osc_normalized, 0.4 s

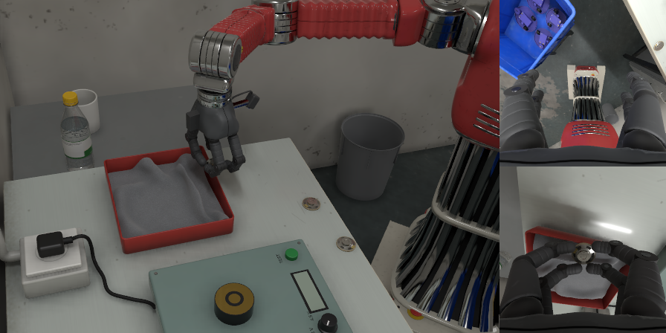R 565 -521 67, -1 1 -100, 49 87 0, 20, tips 19 -17 131, 18 20 131, -18 12 129, -18 -9 130. L 520 54 248, 0 0 -100, 0 -100 0, 126, tips 18 74 147, 18 -74 147, -18 -74 147, -18 74 147. Camera 1306 -129 762, -71 -30 -64, -44 90 6

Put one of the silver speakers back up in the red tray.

[0.361, -0.230, -0.038, 0.000, 0.000, 0.000, 0.91, 0.000, 0.000, 0.000, 0.000, 0.000, 0.000, 0.000, 0.000, 0.000, 0.000, 0.000, 0.000, 0.000, 0.000, 0.000, 0.000, 0.000, 0.000, -1.00, 0.000, 0.000, 0.000, 0.000, 0.000, 0.000, 0.000, 0.000, 0.000, 0.000, 0.000, 0.000]
